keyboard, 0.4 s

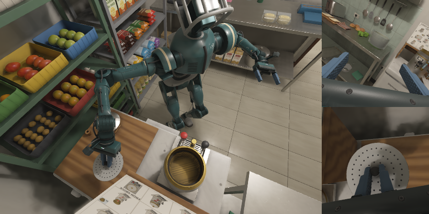R -279 658 129, -18 83 -53, -96 -2 29, 17. L 589 655 570, -3 7 -100, -97 -25 2, 110. Base. Camera 863, -5 84 53, 100 6 0

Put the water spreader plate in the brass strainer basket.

R> d61 r65 w27 q5 x17
